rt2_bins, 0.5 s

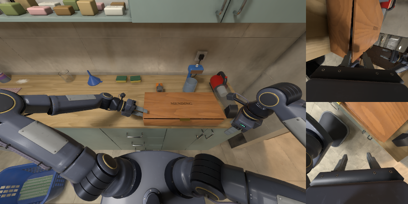R 242 -363 202, 0 0 -100, 71 -70 0, 60. L 367 56 121, -3 -87 -49, 5 -50 87, 35. Base. Head 0 53. Camera 46 -1 652, 61 0 -80, 0 -100 0

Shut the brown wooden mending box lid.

0 128 128 128 128 128 128 115 128 129 126 129 123 128 172 128 128 128 128 128
